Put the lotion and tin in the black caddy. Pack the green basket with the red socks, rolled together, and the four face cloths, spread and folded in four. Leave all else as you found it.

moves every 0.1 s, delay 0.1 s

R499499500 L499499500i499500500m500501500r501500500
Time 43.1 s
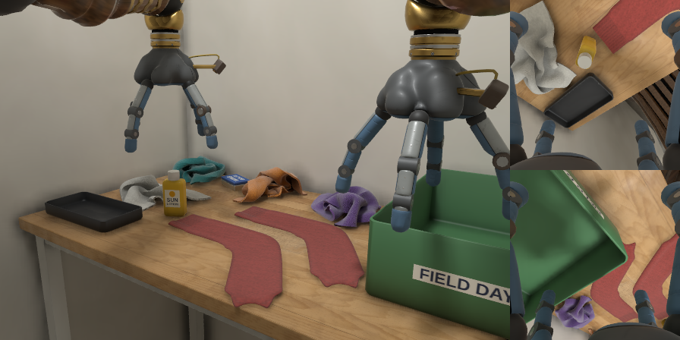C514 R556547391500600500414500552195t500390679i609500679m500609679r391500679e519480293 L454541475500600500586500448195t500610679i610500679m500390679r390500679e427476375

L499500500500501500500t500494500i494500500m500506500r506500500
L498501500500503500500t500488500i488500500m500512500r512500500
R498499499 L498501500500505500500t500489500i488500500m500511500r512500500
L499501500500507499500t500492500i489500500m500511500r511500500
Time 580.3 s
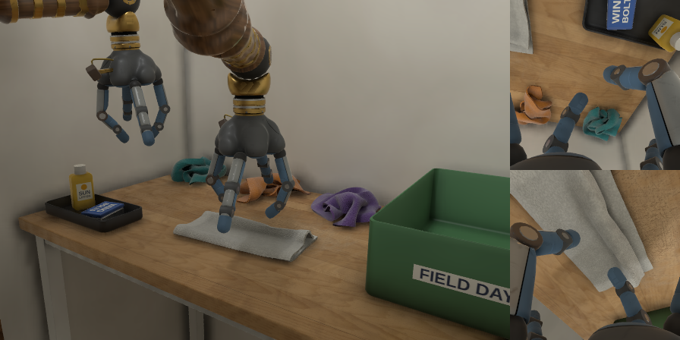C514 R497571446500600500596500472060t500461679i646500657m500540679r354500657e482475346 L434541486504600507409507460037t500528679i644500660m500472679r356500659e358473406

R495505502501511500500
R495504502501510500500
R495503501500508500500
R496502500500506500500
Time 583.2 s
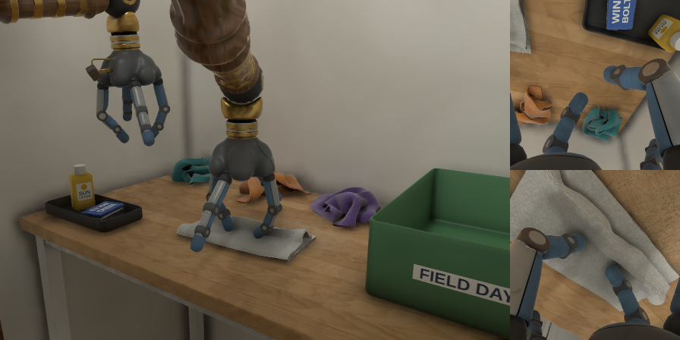C514 R493581448500600501586501450046t500469679i646500657m500535679r354500657e484474350 L434541486504600507409507460037t500528679i644500660m500472679r356500659e358473406

Rt500506499m500495500
Rt500506500m500495500
Rt500505500m500495500
Rt500505500m500494500
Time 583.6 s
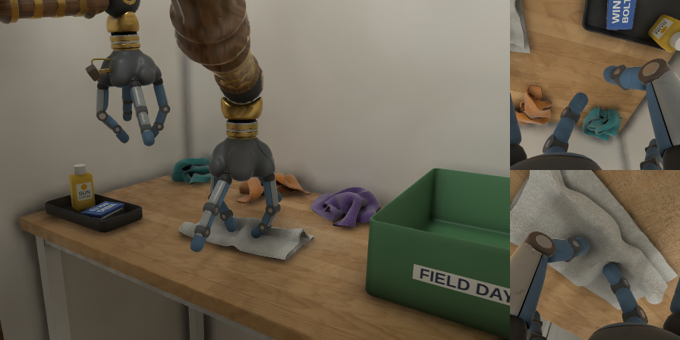C514 R493581448500600501586500450033t500476679i646500657m500529679r354500657e484474350 L434541486504600507409507460037t500528679i644500660m500472679r356500659e358473406

Rt500506500m500494500
Rt500506500m500494500
Rt500506499m500494499
Rt500506499m500494499
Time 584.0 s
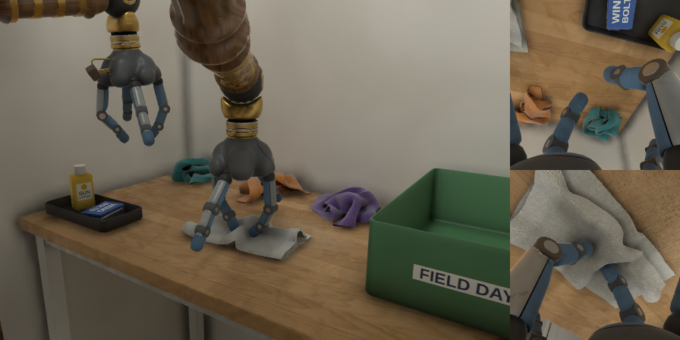C514 R493581448500600501586500450021t500483679i646500657m500523679r354500657e484474350 L434541486504600507409507460037t500528679i644500660m500472679r356500659e358473406

Rt500506500m500495500
Rt500505500m500496500
Rt500505500m500495500
Rt500506499m500494499
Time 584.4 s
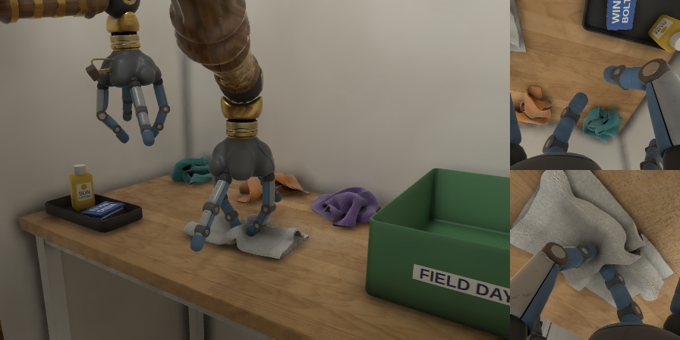C514 R493581448500600501586501450011t500488680i646500657m500518679r354500657e484474350 L434541486504600507409507460037t500528679i644500660m500472679r356500659e358473406

Rt500501499m500493499
Rt500506497i499500501m500493497r501500501
Rt500509495i496500504m500489494r505500504
Rt500511494i492500507m500487492r508500506
Ri492500507m500487493r508500506
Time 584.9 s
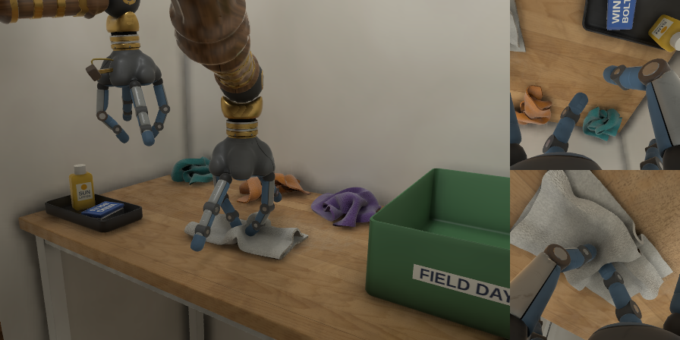C514 R493581448500600501586501450007t500490680i645500658m500516680r356500659e484474350 L434541486504600507409507460037t500528679i644500660m500472679r356500659e358473406

Rt500510495i492500507r508500506
Ri491500507r508500505
Ri492500505r508500505
Ri494500504r508500505
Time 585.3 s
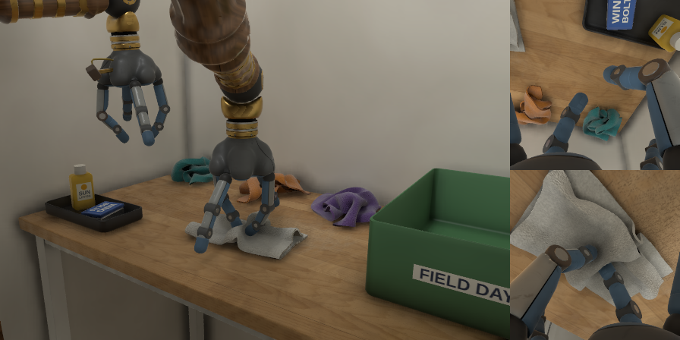C514 R493581448500600501586501450006t500491679i635500667m500516679r366500666e484474350 L434541486504600507409507460037t500528679i644500660m500472679r356500659e358473406

Ri496500503r506500504
Ri494500504r506500504
Ri496500502r506500504
Ri500501500r506500504
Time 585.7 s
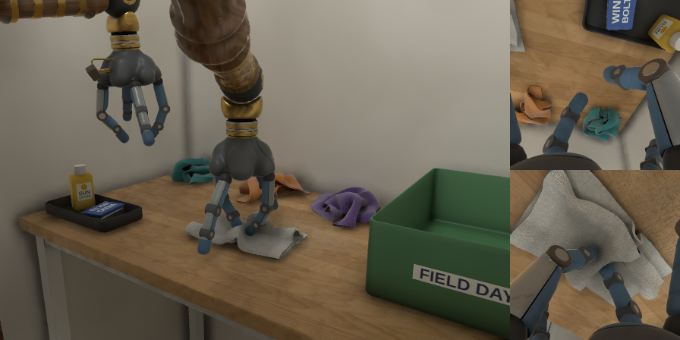C514 R493581448500600501586501450006t500491680i628500672m500516679r374500671e484474350 L434541486504600507409507460037t500528679i644500660m500472679r356500659e358473406

Ri499500500r507500504
Ri498500501r507500503
Ri498500501
Ri497500501r502500501
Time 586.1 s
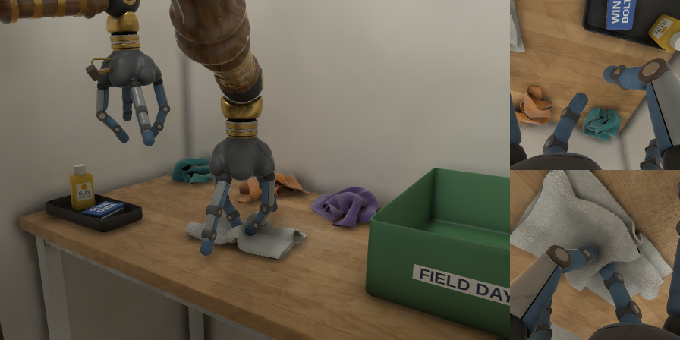C514 R493581448500600501586501450006t500491680i624500673m500516679r382500676e484474350 L434541486504600507409507460037t500528679i644500660m500472679r356500659e358473406

hold
Ri497500501
Ri495500502
Ri495500502
Ri496500502
hold
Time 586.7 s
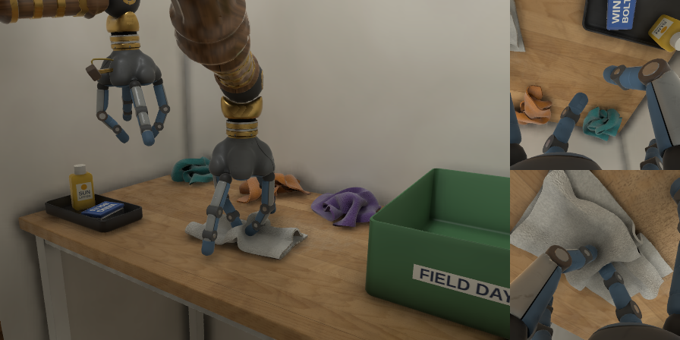C514 R493581448500600501586501450006t500491680i617500676m500516679r384500677e484474350 L434541486504600507409507460037t500528679i644500660m500472679r356500659e358473406

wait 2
R500499498
R500496498
R500493498
R500490498
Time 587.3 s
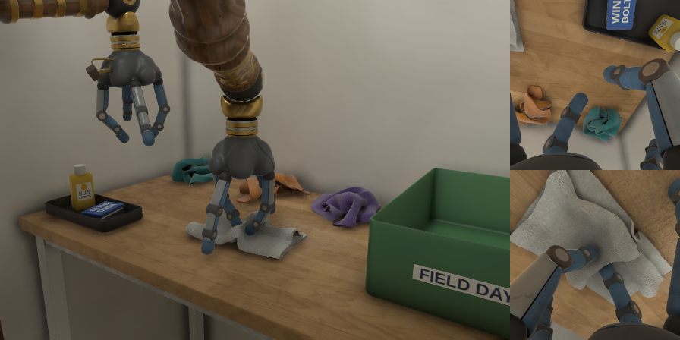C514 R493580448500600501586501450005t500491680i616500677m500516679r384500677e484474350 L434541486504600507409507460037t500528679i644500660m500472679r356500659e358473406

R500487499
R500485499
R500486499
R500486499
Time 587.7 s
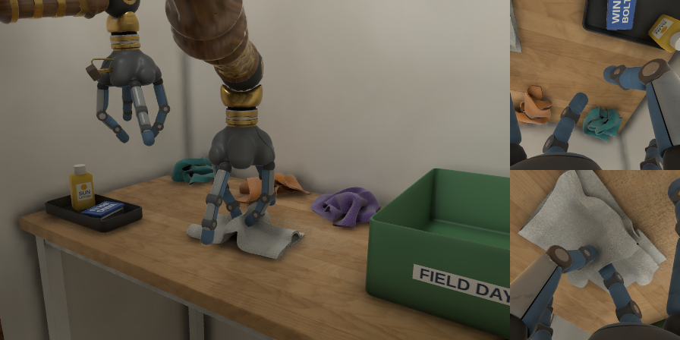C514 R493575448500600501586501450005t500491680i616500677m500516679r384500677e483474348 L434541486504600507409507460037t500528679i644500660m500472679r356500659e358473406

R500486499
R500486499
R500486499
R500485499500499500500
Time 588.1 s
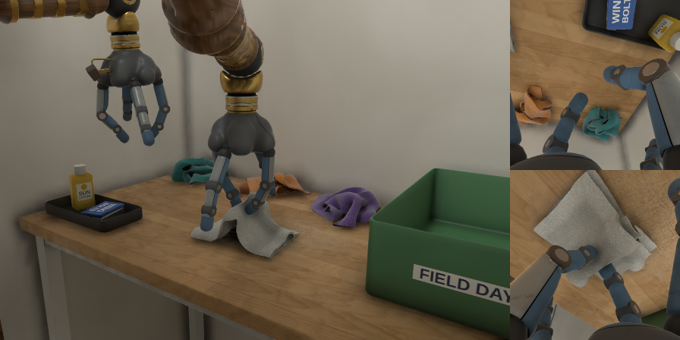C514 R493569448500600501586501450005t500491680i616500677m500516679r384500677e482475346 L434541486504600507409507460037t500528679i644500660m500472679r356500659e358473406

R501486498500498500500
R501486498499498500500
R501486499499497500500
R501486499500496500500
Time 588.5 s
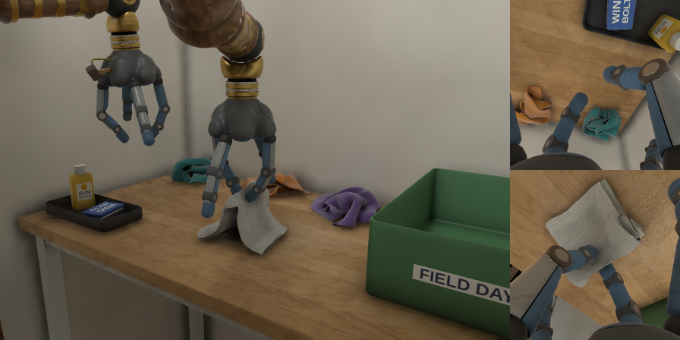C514 R493563448500600501587501451005t500491680i616500677m500516679r384500677e481475345 L434541486504600507409507460037t500528679i644500660m500472679r356500659e358473406

R501487498500496500500
R501487497500496500500
R502486498500495499500
R502486498500494499500
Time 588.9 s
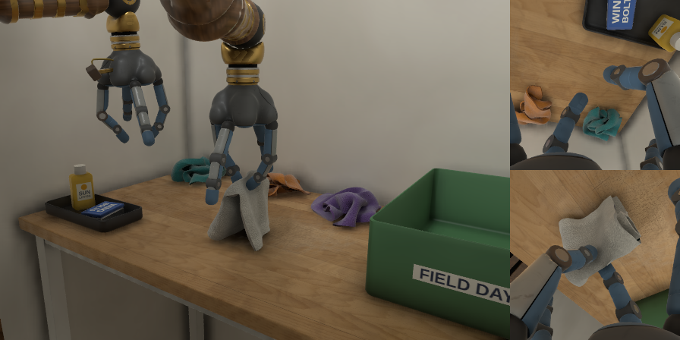C514 R494556448500600501590501457005t500491680i616500677m499516679r384500677e481475344 L434541486504600507409507460037t500528679i644500660m500472679r356500659e358473406

R502487498500494500500
R502487498500494500500
R502488498499495500500
R502489498499495500500
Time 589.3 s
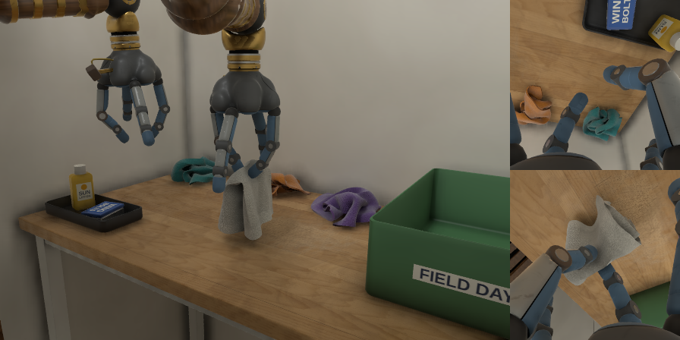C514 R494551447500600501594500466005t500491680i616500677m499516679r384500677e480475343 L434541486504600507409507460037t500528679i644500660m500472679r356500659e358473406

R501491498500496500500
R501494498500497500500
R501496499
hold
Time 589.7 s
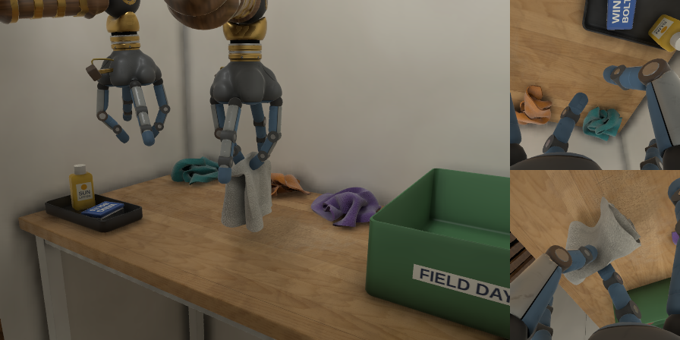C514 R495547447500600501596500472005t500491680i616500677m498516679r384500677e480475343 L434541486504600507409507460037t500528679i644500660m500472679r356500659e358473406

hold
hold
hold
hold
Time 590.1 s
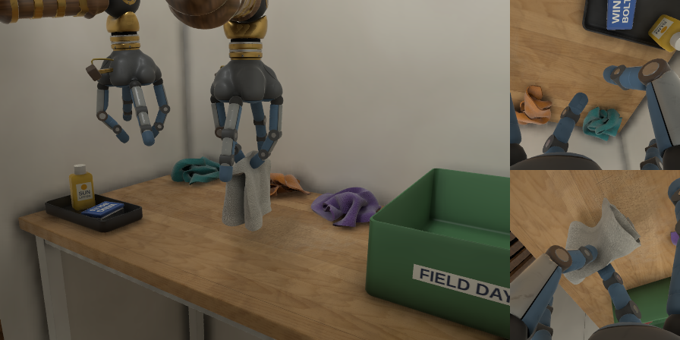C514 R495547447500600500596500472005t500491680i616500677m498516679r384500677e480475343 L434541486504600507409507460037t500528679i644500660m500472679r356500659e358473406

R500500498
hold
hold
hold
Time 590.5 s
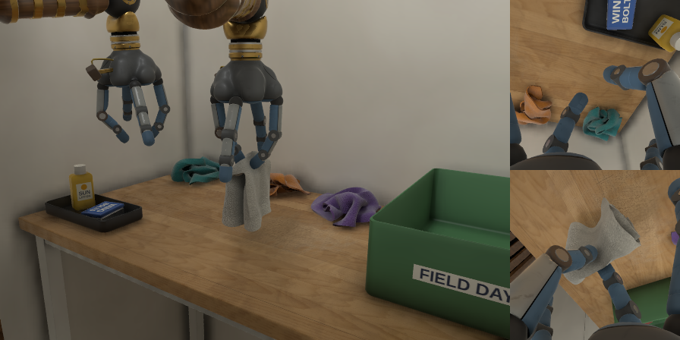C514 R495547447500600500596500472005t500491680i616500677m498516679r384500677e480475343 L434541486504600507409507460037t500528679i644500660m500472679r356500659e358473406

hold
hold
hold
hold
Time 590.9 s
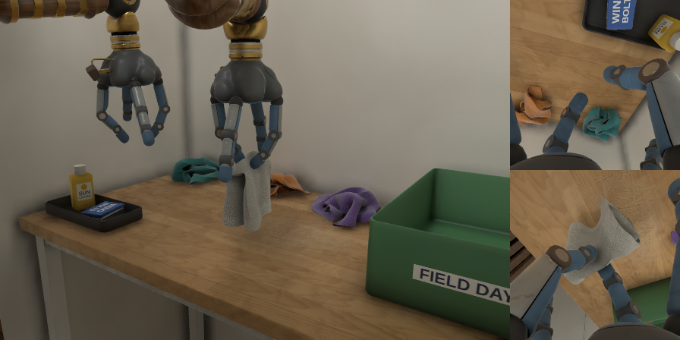C514 R495547447500600500596500472005t500491680i616500677m498516679r384500677e480475343 L434541486504600507409507460037t500528679i644500660m500472679r356500659e358473406

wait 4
Rt500501499i502500499m502498500r498500499
Ri497500501r504500501
hold
Rt500502498m501498500r504500502
Ri497500501m501497499r504500502
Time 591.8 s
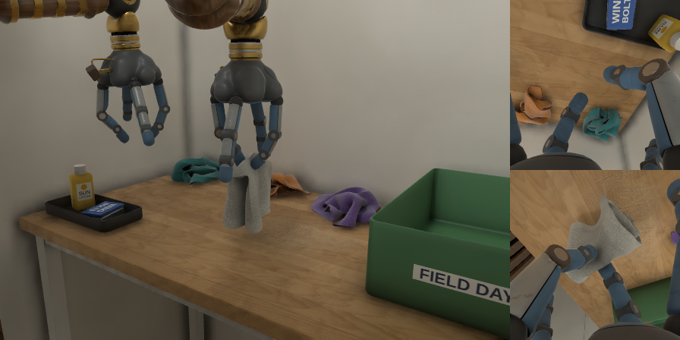C514 R495547447500600500596500472007t500490680i614500678m499517680r387500678e480475343 L434541486504600507409507460037t500528679i644500660m500472679r356500659e358473406

Ri497500501
Ri497500501m500496499r502500500
Ri497500501
Rm500496498r501500500
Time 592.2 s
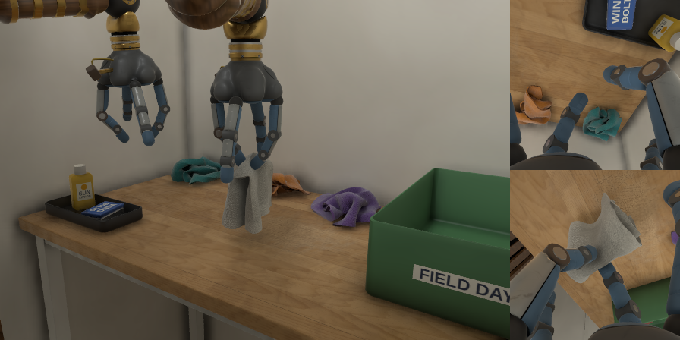C514 R495547447500600500596500472006t500490679i611500679m500516681r391500680e480475343 L434541486504600507409507460037t500528679i644500660m500472679r356500659e358473406

Ri498500501m500495498r502500501
Ri498500500r503500501
Rm500495498
Ri499500500r501500500
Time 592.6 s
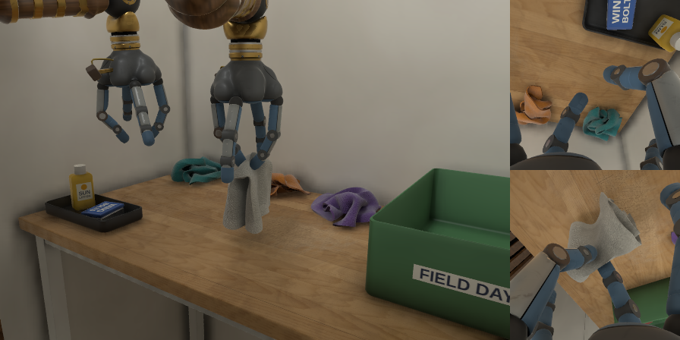C514 R495547447500600500596500472006t500490679i608500680m500515681r393500680e480475343 L434541486504600507409507460037t500528679i644500660m500472679r356500659e358473406

Ri497500501r501500500
R501498499r501500500
R503496498501499500500r501500500
R507493497501497500500r501500500
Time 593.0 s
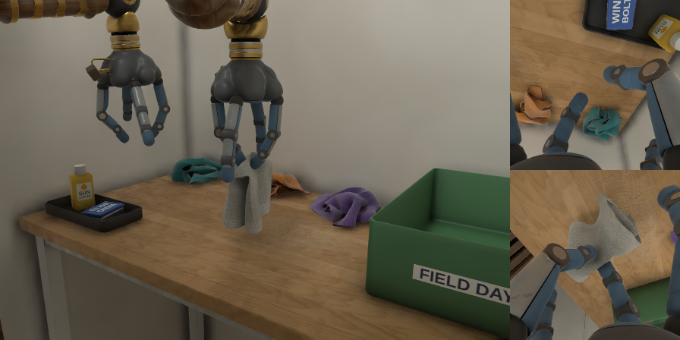C514 R496546447500600500596500473005t500490679i605500680m500515681r395500680e480475343 L434541486504600507409507460037t500528679i644500660m500472679r356500659e358473406

R510490495501495499500i499500500r502500500
R513486495501494498500
R515484494502493498500i499500500r502500500
R517482494502492499500i499500500r502500500
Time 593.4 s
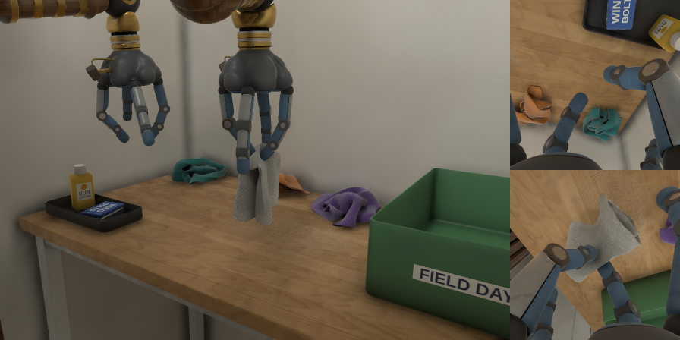C514 R501541445502600503598499480005t500490679i604500680m499515681r397500680e480475341 L434541486504600507409507460037t500528679i644500660m500472679r356500659e358473406

R518482494501492498500r502500500
R518482494501492498500i499500500m501495498r502500500
R518483494502492498500i499500500r503500500
R518483494502493498500i498500500
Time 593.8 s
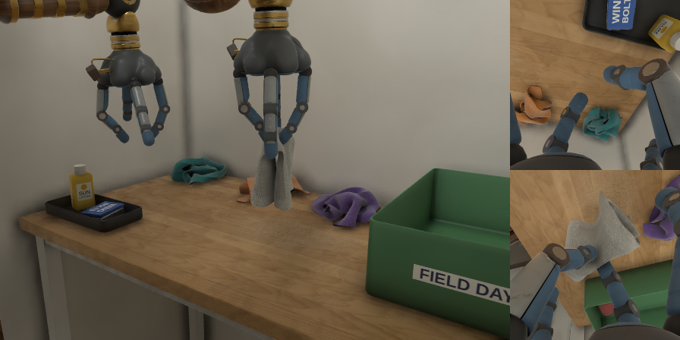C514 R509533443504600506600497493005t500490679i603500680m499515681r400500680e479475339 L434541486504600507409507460037t500528679i644500660m500472679r356500659e358473406

R519485494501493498500r503500500
R520486494501492498500i498500500r503500500
R520488495501492498500i498500500r503500500
R521490494500492498500i498500500r503500500
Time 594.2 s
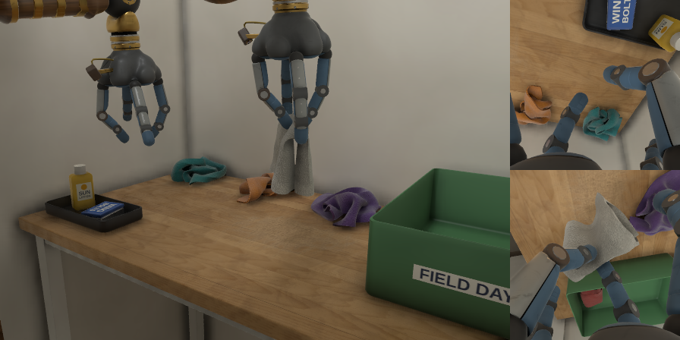C514 R517527441505599509600494505005t500490679i600500681m499515681r404500680e479475338 L434541486504600507409507460037t500528679i644500660m500472679r356500659e358473406

R522491495500492498500i498500500r503500500
R524493495501492499500i498500500r503500500
R524495495501491499500i498500500r503500500
R525496496500491498500i498500500r503500500
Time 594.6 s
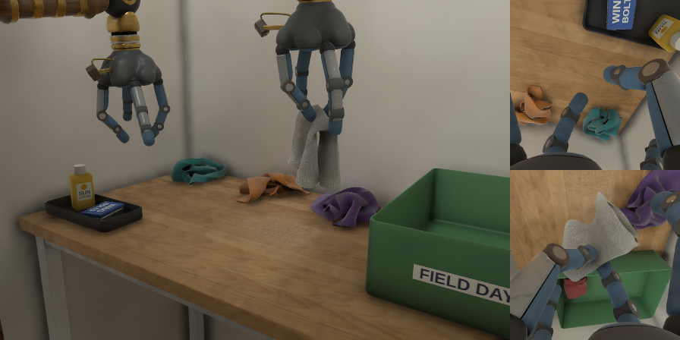C514 R528524439506599511598492518005t500490679i597500681m499515681r408500680e480475339 L434541486504600507409507460037t500528679i644500660m500472679r356500659e358473406

R525496496500492497500i498500500r503500500
R525496495500492498500i498500500m502495498r503500500
R524497495500492498500i498500500
R525497496500492498500i498500500r502500500
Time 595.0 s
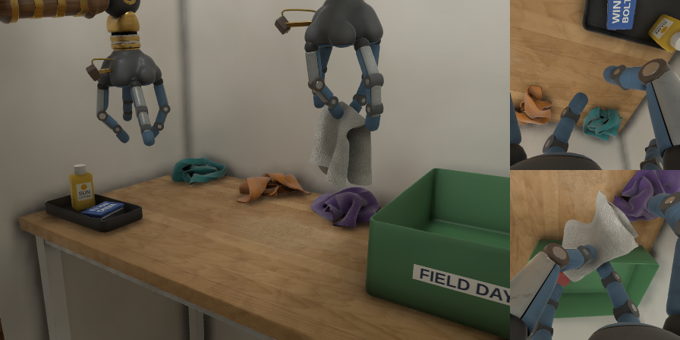C514 R538522438507599511595490530005t500490679i595500681m498514681r411500680e483475341 L434541486504600507409507460037t500528679i644500660m500472679r356500659e358473406

R525497496500492498500i498500500r502500500
R525497495501492498500i498500500r502500500
R525497495501492498500i498500500r502500500
R524496496500492498500i498500500r502500500
